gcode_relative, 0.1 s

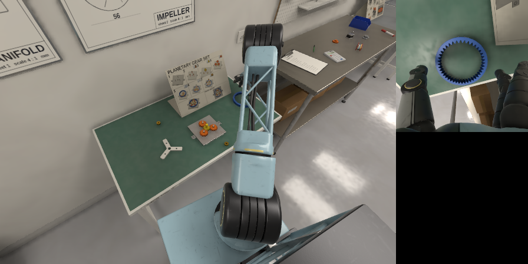R 719 -529 65, 1 1 -100, 98 -22 0, 152, tips 0 -93 176, 30 122 159, 0 90 178, -30 125 157. Camera 7 170 868, 55 -27 -79, -44 -90 0

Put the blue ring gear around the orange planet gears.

G91 G1 X-0.7 Y0.2 Z-4.7
